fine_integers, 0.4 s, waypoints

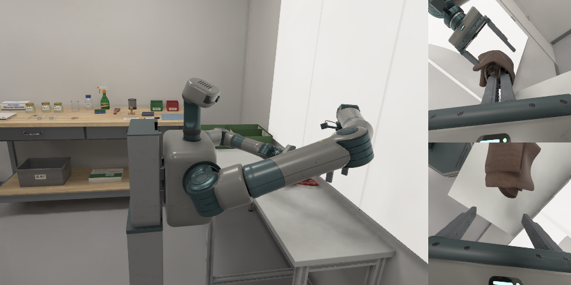R 651 -35 1054, 1 0 -100, 89 45 1, 110. L 598 73 1050, 44 -89 4, -70 -37 -61, 5. Base. Camera -87 -1003 1536, 21 93 -31, 98 -21 4
65141,-3461,105354,16468,26655,78,10979,59810,7337,104979,12545,-15358,20060,516,0,0,0

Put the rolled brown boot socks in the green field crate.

64783,-2655,105050,16469,26656,76,12123,59816,7354,104985,13298,-13891,19106,0,0,-7,-4
